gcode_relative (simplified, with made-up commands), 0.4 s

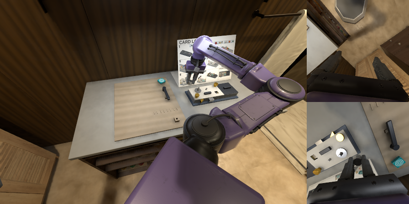R 246 -633 109, 1 0 -100, 85 53 0, 25. L 408 190 229, 0 0 -100, 0 100 0, 94. Base. Head -53 49. Camera 97 -62 549, 39 -52 -76, -80 -60 0

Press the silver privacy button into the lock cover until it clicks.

T1 G91 G1 X-65.7 Y-46.9 Z-21.8 A-0.2 B0.1 C2.0 S0.0
